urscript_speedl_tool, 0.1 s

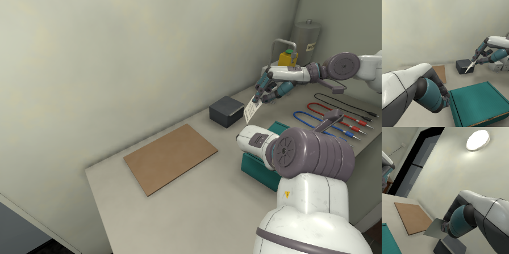R 206 422 598, -58 81 6, -79 -57 23, 0, tips 21 50 153, 25 65 155, 9 55 79. L 163 442 370, 32 88 35, 73 0 -68, 0, tips 20 -47 153, 27 -62 154, 9 -54 86. Base. Camera 1471, -5 67 74, 100 8 0

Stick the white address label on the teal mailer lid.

speedl(in_tool([0.090, -0.052, -0.031, 0.07, 0.40, -0.50]), a=5) # right
rq_move(255) # right
set_thumb([0.000, 0.000, 0.000]) # right
set_index([0.000, 0.000, 0.000]) # right
set_middle([0.000, 0.000, 0.000]) # right
speedl(in_tool([0.000, 0.000, 0.000, 0.00, 0.00, 0.00]), a=5) # left
rq_move(255) # left
set_thumb([0.000, 0.000, 0.000]) # left
set_index([0.000, 0.000, 0.000]) # left
set_middle([0.000, 0.000, 0.000]) # left
set_base([0.000, 0.000, 0.00])
